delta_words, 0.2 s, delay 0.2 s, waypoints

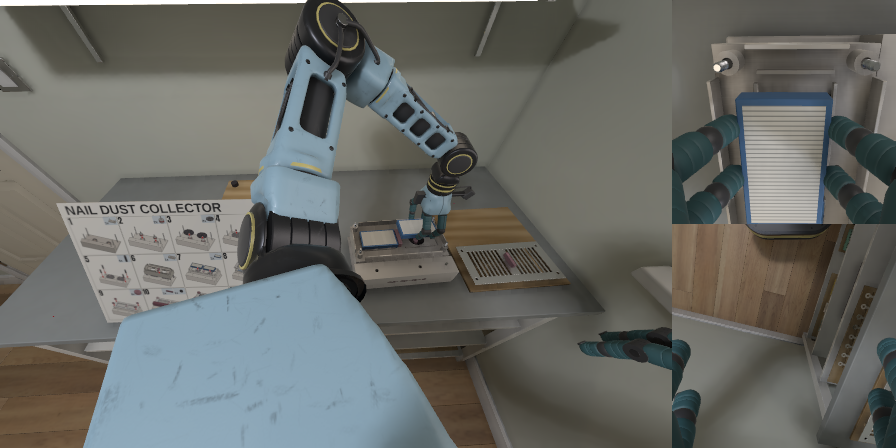R 347 303 8, 0 100 0, -30 0 95, 112, tips 19 -66 131, 19 66 131, -19 66 131, -19 -66 131. L 235 468 403, -1 100 1, 8 1 -100, 51, tips 18 33 131, 19 -34 131, -19 -33 131, -19 34 131. Base. Head 72 49. Camera 577, 0 75 66, 100 0 0

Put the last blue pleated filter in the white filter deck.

R right 0 tipaway 0 L right 10 down 7 near 8 tipright 1 close 15t500490498i500515497m500516497r500485497 B500500500
